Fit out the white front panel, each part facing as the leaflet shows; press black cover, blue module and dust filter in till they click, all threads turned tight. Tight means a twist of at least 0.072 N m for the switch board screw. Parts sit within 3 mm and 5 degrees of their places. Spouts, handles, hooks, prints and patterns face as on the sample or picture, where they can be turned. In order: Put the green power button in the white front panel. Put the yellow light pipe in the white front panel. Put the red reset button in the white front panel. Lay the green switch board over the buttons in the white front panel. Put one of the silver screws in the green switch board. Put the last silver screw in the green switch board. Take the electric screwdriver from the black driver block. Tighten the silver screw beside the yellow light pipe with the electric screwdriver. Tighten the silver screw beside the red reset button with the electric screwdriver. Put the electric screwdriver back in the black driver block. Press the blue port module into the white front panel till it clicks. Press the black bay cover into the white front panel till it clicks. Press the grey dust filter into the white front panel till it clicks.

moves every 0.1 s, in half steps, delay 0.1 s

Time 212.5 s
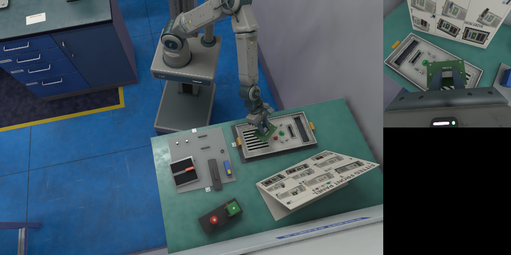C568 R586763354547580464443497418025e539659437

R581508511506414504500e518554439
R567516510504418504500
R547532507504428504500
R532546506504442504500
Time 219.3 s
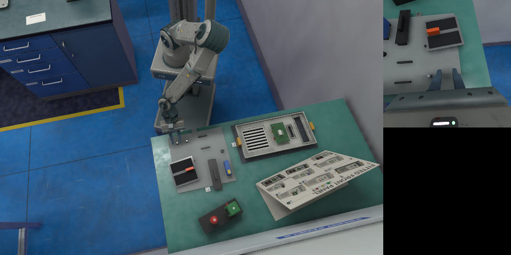C568 R476783346511583445402500481026e517665403

R504512500
hold
R500504500
hold
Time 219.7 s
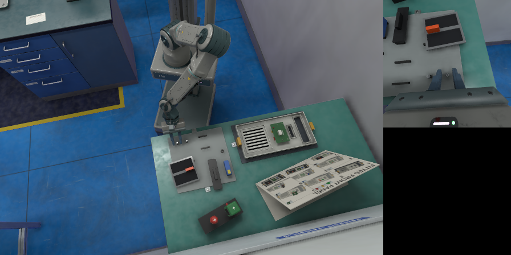C568 R476785346511583445402500481026e517666402

R500500500500500500481
hold
hold
R500500500500500500497
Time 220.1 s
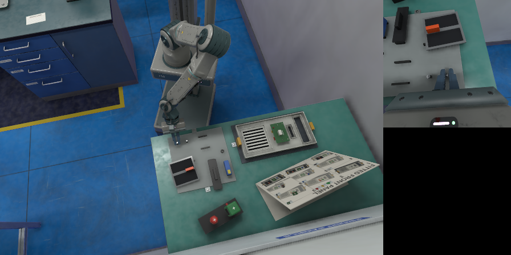C568 R476785346511583445402500481008e517666402

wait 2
R498482500
R500460500
R506430502
R518412501e475420580
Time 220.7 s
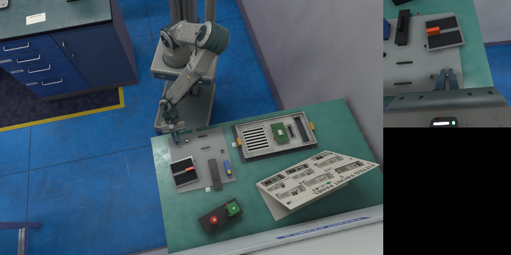C568 R476780346511583445402500481008e515659408

R548418501e485426591
R580440499e497444584
R604466498
R610484500
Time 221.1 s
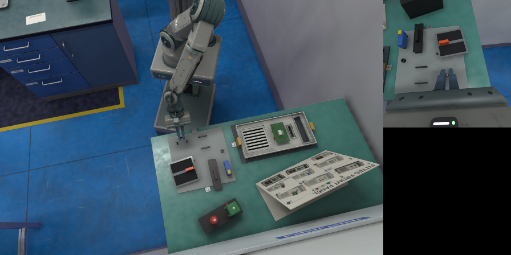C568 R488765346511583445402500481008e513647424

R612494499
R614496499
R614496499500498500500
R612494499
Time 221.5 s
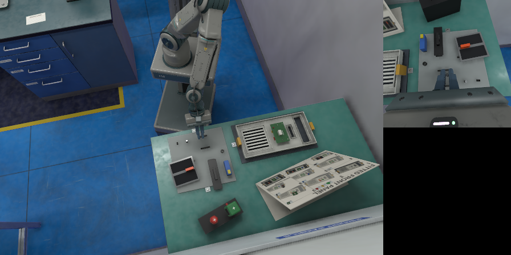C568 R511764346510583445402500481008e518646432

R610496500
R610496500
R612498499
R612496499
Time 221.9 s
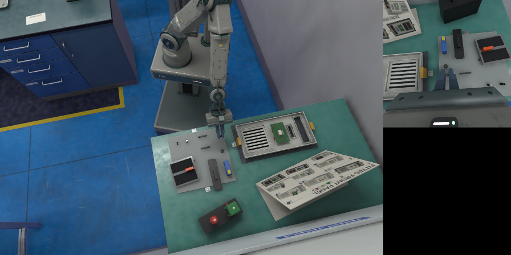C568 R534763346510583445402499480008e519646432

R612498499
R612500499
R612502499
R612500499e537530486
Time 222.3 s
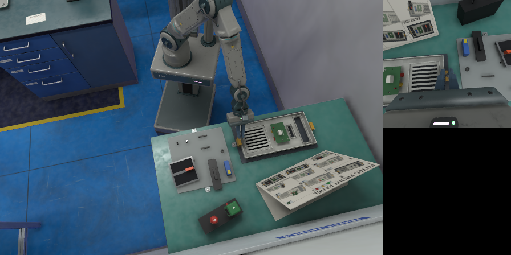C568 R558763346510583445402499480008e520649427

R612502501e543534487
R614502503e543538485
R610502500e541542482
R610504498e543546481
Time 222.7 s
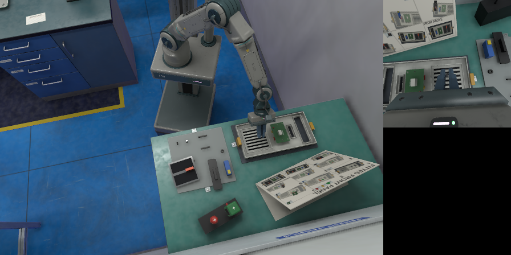C568 R581764346510583446402499480008e529657423

R610508500
R604516500
R578534499
R548550499
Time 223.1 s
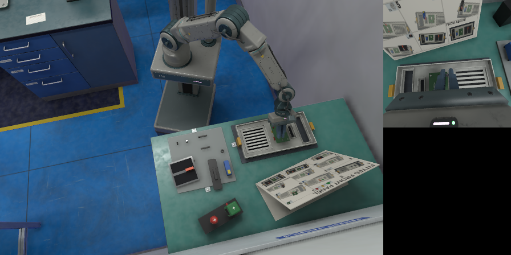C568 R603767346510583446402499480008e539669420

R520552499
R504542498
R498526498
R498514500
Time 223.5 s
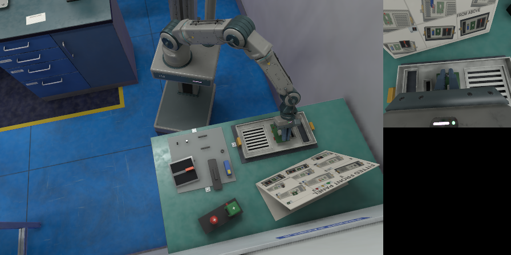C568 R607776346510583445402499480008e543675419

hold
hold
R500500500
hold
hold
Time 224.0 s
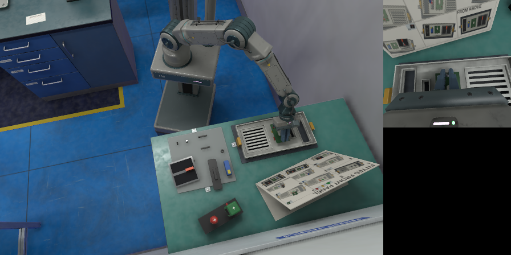C568 R607778346511583445402499480008e543675419

R500502502
R500506502
R500508502
R500506500
R500504500
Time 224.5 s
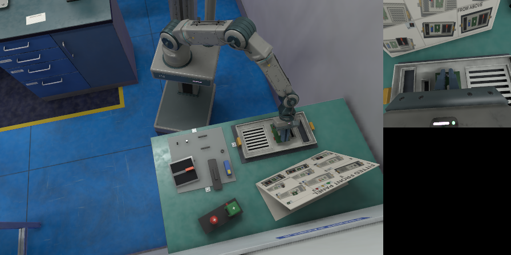C568 R607779346510583445402499480008e544676419

R500504500
R500506500
hold
R500502500
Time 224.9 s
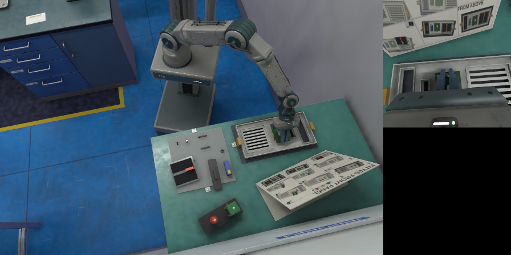C568 R607780346511583445402499480008e544677419

hold
hold
R500502500500500500507
hold
hold
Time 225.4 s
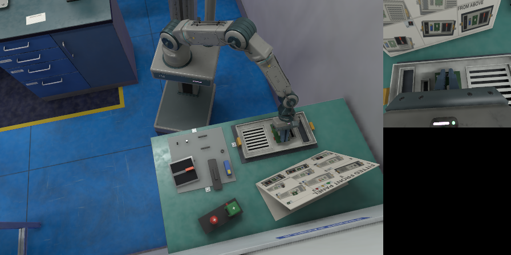C568 R607780346511583445402499480015e544677419

hold
R498488500
R500472500
R482452501
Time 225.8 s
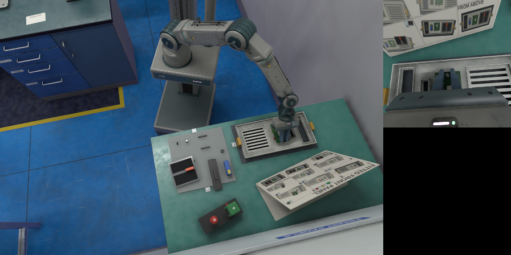C568 R607779346511583445402499480015e544675419

R452440501
R420448501500502500511
R400470500
R388490503
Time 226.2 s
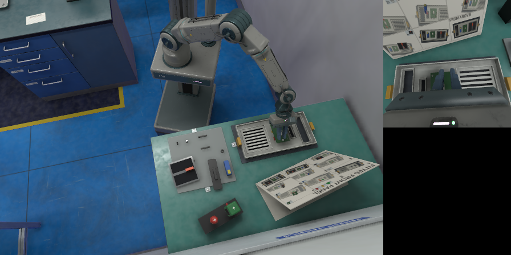C568 R596768346510583445402499480015e535663422

R384496503
R384494503
R386496503502500500500
R386498503
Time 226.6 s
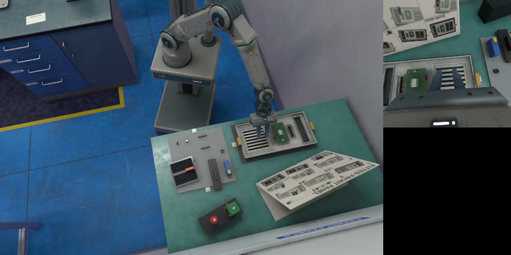C568 R572767347511583445402500480026e526653426

R384500503
R386500505
R386500505
R386502503e514498529
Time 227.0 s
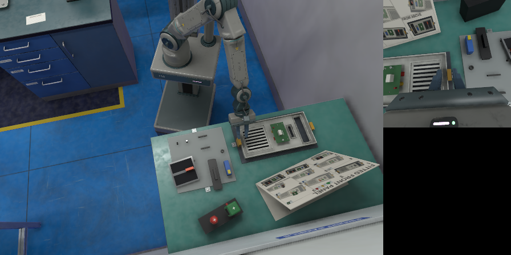C568 R549767347511583446402500480026e525649433

R384504503500502502500e509502514
R382504501e504502500
R384506501e503504490
R384506501e495506478
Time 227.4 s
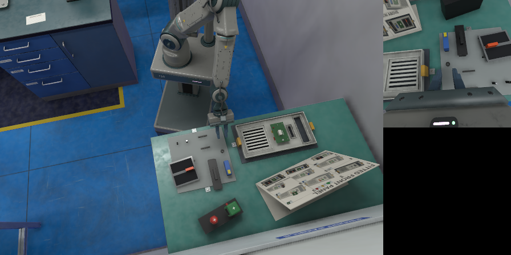C568 R525767348510583446402500481026e526649434

R382506501502500502500e488506469
R384508503e484508461
R384514503e483514449
R402528502e494530440
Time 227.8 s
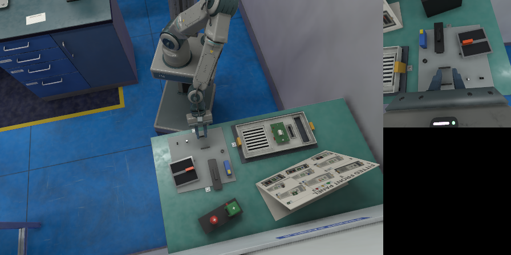C568 R501769348510584447402500481026e523651426

R432548500
R464558500
R486554501
R498536500
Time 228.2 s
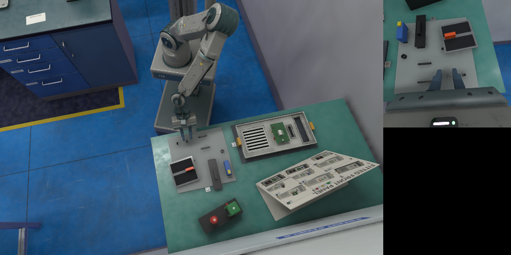C568 R488778348510584447402499481026e527662414

R502520500
R502508500
hold
hold
